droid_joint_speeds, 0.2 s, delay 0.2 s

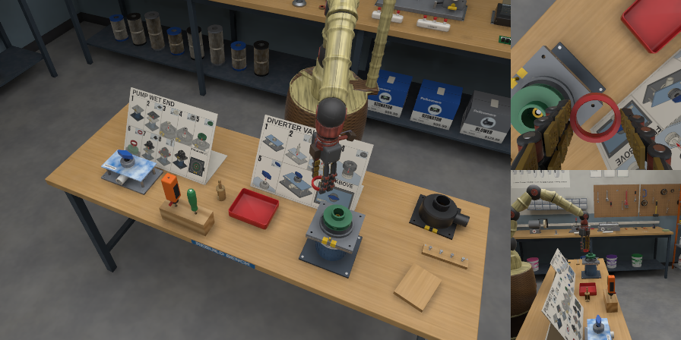R joints 8 14 25 83 0 58 56, 626 -85 279, -1 0 -100, -90 -44 1, 56. Torso joints 248. Base. Camera 1516 -243 1259, -69 -4 -72, -4 100 -2

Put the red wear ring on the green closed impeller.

[-0.16, 0.37, -0.07, -0.36, 0.03, 0.03, -0.66, 0.66, 0.000, 0.000, 0.000, 0.00]
